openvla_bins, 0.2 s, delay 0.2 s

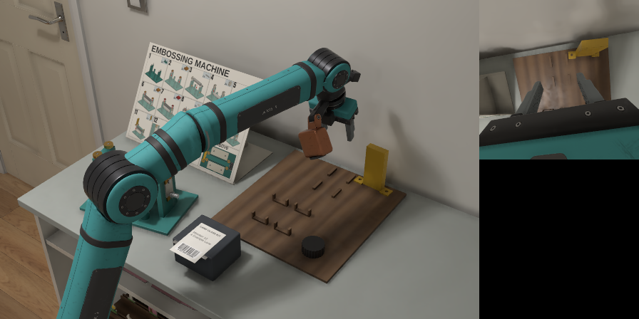R 249 -72 1686, 21 60 77, 83 30 -46, 64. Base. Camera 1117, -3 -81 -58

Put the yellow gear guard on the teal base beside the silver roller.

151 135 132 133 136 131 148 128 128 128
